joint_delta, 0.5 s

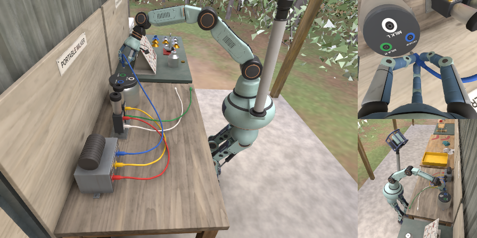R joints -4 39 58 29 56 -72, 702 150 1105, 34 43 -84, 35 77 54, 12, tips 0 -12 144, 15 6 146, -13 6 145. Torso joints 288. Base. Camera 215 1187 1607, 10 -77 -63, -98 -20 8

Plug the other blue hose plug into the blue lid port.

R511575471614493449488t500504498i477496487m520494489
